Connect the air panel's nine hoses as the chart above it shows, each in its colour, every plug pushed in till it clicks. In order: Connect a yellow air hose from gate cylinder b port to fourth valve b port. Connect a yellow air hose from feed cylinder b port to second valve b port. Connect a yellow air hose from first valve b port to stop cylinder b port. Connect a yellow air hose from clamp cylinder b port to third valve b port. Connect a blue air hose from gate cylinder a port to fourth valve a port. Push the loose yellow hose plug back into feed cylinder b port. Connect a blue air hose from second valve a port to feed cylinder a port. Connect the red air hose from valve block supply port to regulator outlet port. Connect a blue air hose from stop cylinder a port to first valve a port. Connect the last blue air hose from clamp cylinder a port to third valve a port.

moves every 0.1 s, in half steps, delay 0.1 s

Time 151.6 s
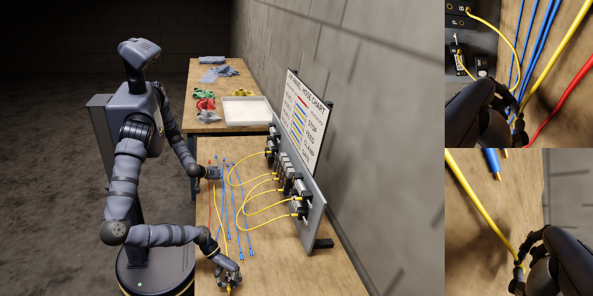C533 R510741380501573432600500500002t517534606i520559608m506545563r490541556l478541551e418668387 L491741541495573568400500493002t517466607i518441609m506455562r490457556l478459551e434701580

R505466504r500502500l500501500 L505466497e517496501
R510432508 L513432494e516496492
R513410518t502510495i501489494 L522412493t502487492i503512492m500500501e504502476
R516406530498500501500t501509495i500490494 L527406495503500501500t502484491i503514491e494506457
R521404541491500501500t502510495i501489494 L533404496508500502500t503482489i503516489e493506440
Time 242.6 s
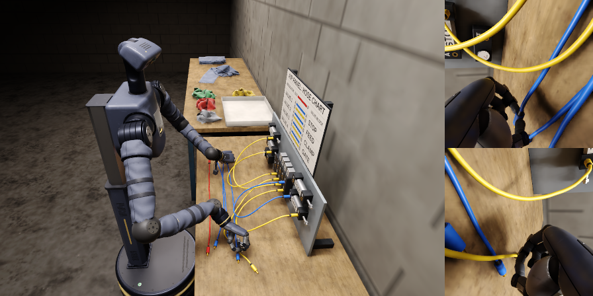C533 R524736416509574433599500513000t517542605i520552606m506543571r490540563l479539557e439671391 L512741580494573568400500491003t517466607i518442609m506455562r490458555l478458550e440690607

R540480466503466501500m500500502r500500502l500500502
R543490464506464501500t500492501m500500502r500500502
R540504466506466501500l500500501
R532516473504472500500i499500500
R522516482502480499500i500499500
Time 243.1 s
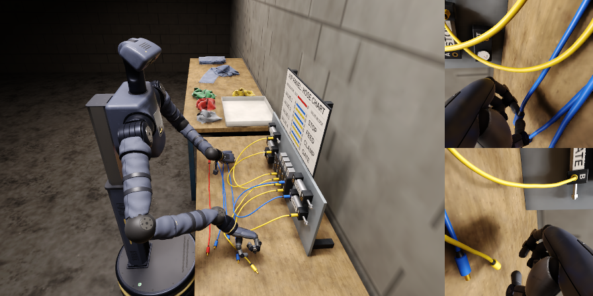C533 R535734408528576441590501543012t517528607i518567608m506543574r490540566l478539559e440661385 L512741580494573568400500491003t517466607i518442609m506455562r490458555l478458550e440690607

R509508492
Rt500501500
Ri500499500
R500500500
R501514494500498500500
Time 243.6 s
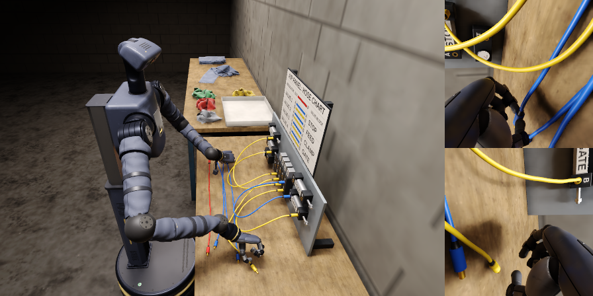C533 R537735406531576444587500549010t518529607i518565608m506543574r490540566l478539559e440660384 L512741580494573568400500491003t517466607i518442609m506455562r490458555l478458550e440690607

R500536486496494498500
R499550484493494497500
R500548488495494496500
R500538493496496498500
R499530498
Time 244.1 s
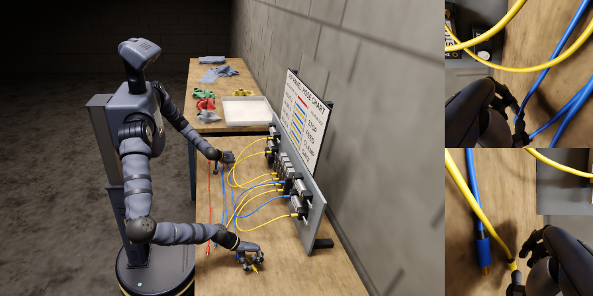C533 R537746403536574442585500553010t518529607i518565608m506543574r490540566l478539559e439667388 L512741580494573568400500491003t517466607i518442609m506455562r490458555l478458550e440690607

R500518500499498498500
R500508500
hold
hold
Rt501503500i501496500
Rt501504500i501495500
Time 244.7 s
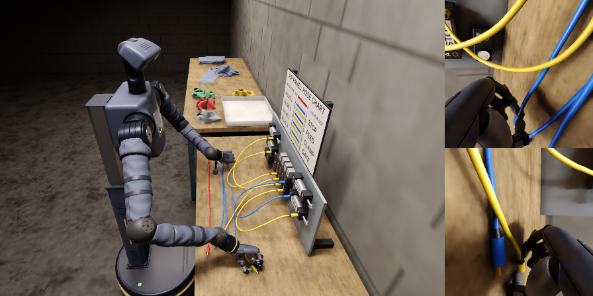C533 R537748403537573442585500553010t517529606i518565608m506543574r490540566l478539559e439668389 L512741580494573568400500491003t517466607i518442609m506455562r490458555l478458550e440690607

hold
Rt500503500i500495500
Ri500495500
Rt500502500
Rt501501499i501497499
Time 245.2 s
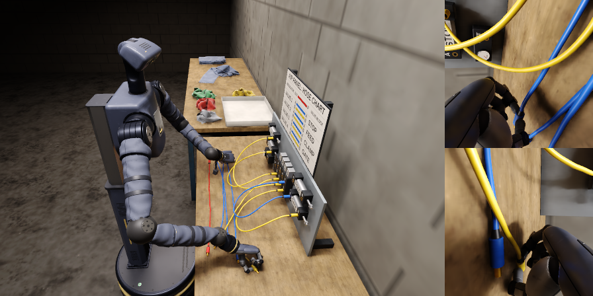C533 R538748403537573442584499554003t517533606i518560608m506543574r490540566l478539559e439669389 L512741580494573568400500491003t517466607i518442609m506455562r490458555l478458550e440690607

Rt502510494i502489493m500501498r500500498l501500498
Rt503518489i504482488m500500497r500500497
Rt503520488i505480487m500500497l501500497
Rt503521488i505479487m500500497r500500497
Ri505479486m500500497r500500497l501500498
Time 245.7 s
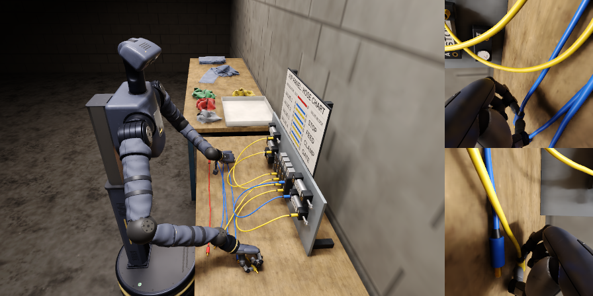C533 R538748403537573442584499553001t518535605i518559607m506543571r490540563l479539557e439669389 L512741580494573568400500491003t517466607i518442609m506455562r490458555l478458550e440690607

R497502499m500500497l500500498
R497494499t502521487i505479485m500500497r500500497l500500498
R497482499
R498468504t502520488i505480486m500500497r500501497l500501498
R496462505t501516491i504484490m500500497r500501497l500501498
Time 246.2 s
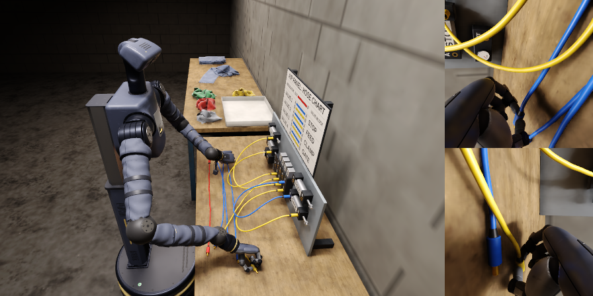C533 R537745403537573442585500553001t518535606i518559608m506543566r490540559l479539554e438666387 L512741580494573568400500491003t517466607i518442609m506455562r490458555l478458550e440690607

R498474504t501511494i503488493l500501498
R498490501t500509495i502489494m500501498r499501498l500501498
hold
R500500500m500501499r499501499l500501499
hold
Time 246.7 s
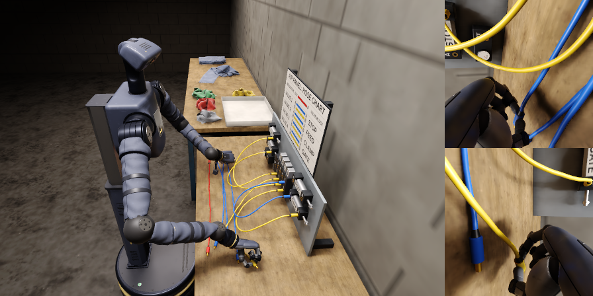C533 R537741404537573442585500553002t517534606i518558608m506544563r490542556l478541551e438664386 L512741580494573568400500491003t517466607i518442609m506455562r490458555l478458550e440690607

R500498500
R497472502
R492438505e500450474
R485412510
R481400512498500501500t501510495i502489493r500501500
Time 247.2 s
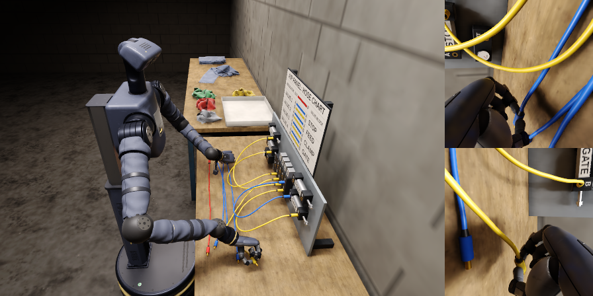C533 R536732404537573442585500553002t517534606i518558608m506545563r490542556l478542551e438655381 L512741580494573568400500491003t517466607i518442609m506455562r490458555l478458550e440690607

R483396518492500498500t502513493i503487491
R484398524483498496500t502515492i503485490
R489408528475492494500t502517491i504483488
R496418528470486490500t502519489i504481486
R503426531471482487500t503521487i504479484
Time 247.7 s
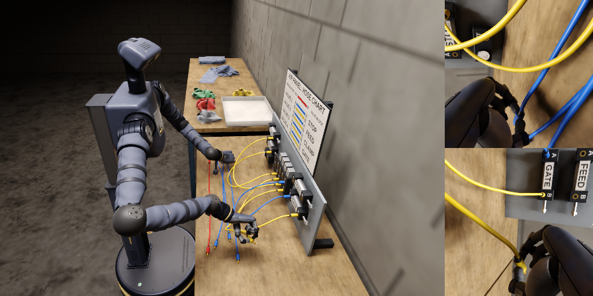C533 R532706410542563435582504557001t517535605i519558608m506545563r490543556l478542551e437643377 L512741580494573568400500491003t517466607i518442609m506455562r490458555l478458550e440690607

R508430535474478488500t503520488i504480485
R517436539479472489500t502516491i503484488m500501499r500501499
R525442543483468492500t502511495i502487492m500501498l500501499
R532450544489466493500t502509496i502489493m500501499
R538460542494464494500
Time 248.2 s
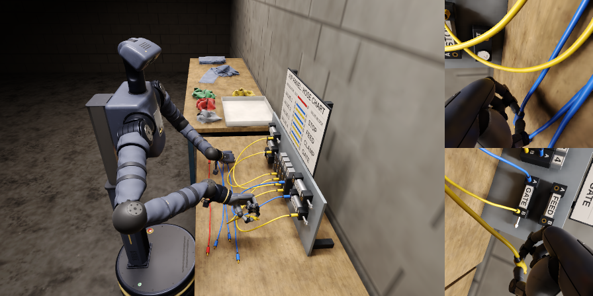C533 R537687421563544437567510574001t517535605i521557608m506546561r490543555l478542550e438640377 L512741580494573568400500491003t517466607i518442609m506455562r490458555l478458550e440690607

R543470539496462498500t502512494i500487491m500500501l500500501
R545478538498462501500t502514493i501485489
R549486538501462502500t503517491i503483488r500500501
R553492535502462503500t503519489i505482486
R551496529503464508500t503521488i505480485
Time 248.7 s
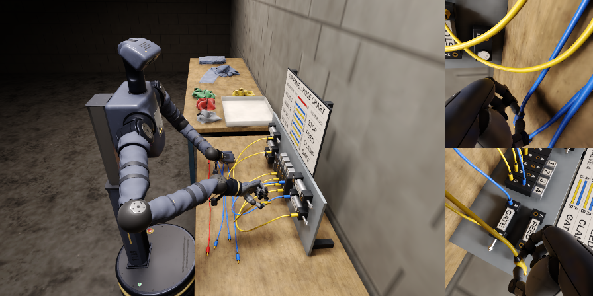C533 R550681432582543461538511592002t518535605i518557608m506546562r490544556l477542551e444641378 L512741580494573568400500491003t517466607i518442609m506455562r490458555l478458550e440690607

R546500525504468510500
R543504520504472510500
R538508516503476512500
R536508513502478511500e547478515
R537510514502478511500e545494519 Lt500488493i502511493m500500501r500499500
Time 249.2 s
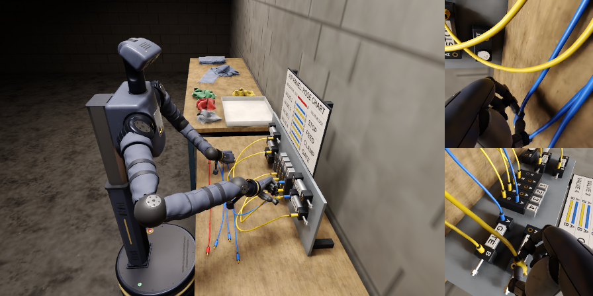C533 R562682439585551484512511599001t518535605i518558608m506546562r490543556l477542551e456636381 L512741580494573568400500491003t517466607i518442609m506455562r490458555l478458550e440690607

R546516514500476512500t502516492i504483488r500500499
R553524517500474512500t501512494i503487491m500500499r500501498l501500499
R546526514503482508500t500508497i502490494
R531522509r500500499
R513512501m500500501r500499501
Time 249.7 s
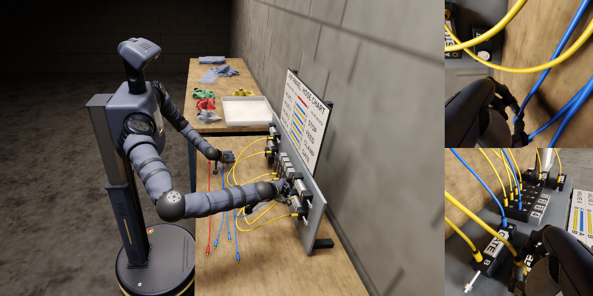C533 R574688443581558500493510599002t518535606i518558608m506546561r490544555l478542550e467643389 L512741580494573568400500491003t516466607i518442609m506455563r490457556l478458550e440690607

hold
hold
R500500500
R503500501499500503500
R510498501499502510500
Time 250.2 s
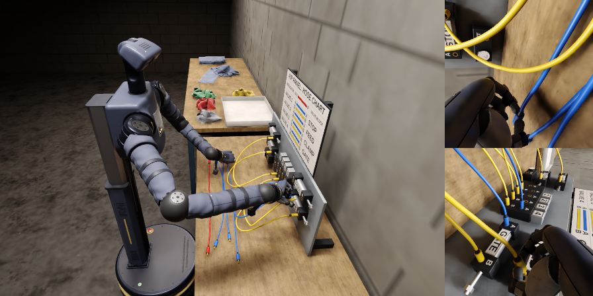C533 R575689443581558500493510599002t518534606i518558608m506546562r490543556l478542550e468643390 L512741580494573568400500491003t516466607i518442609m506455563r490457556l478458550e440690607

R517496501498504515500
R514498500
R510498501500502504500
R507500500501500502500
R507498500
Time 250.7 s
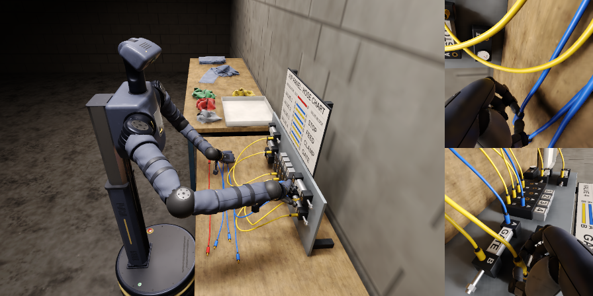C533 R578689443576564498494510599002t518534606i518558608m506546562r490543556l478542550e472642393 L512741580494573568400500491003t516466607i518442609m506455563r490457556l478458550e440690607

R507500500
R508498502499500503500
R508494502498502515500 Lt503488494
R506490501498504527500
R504488500498504534500t501510495i503489492l500499501
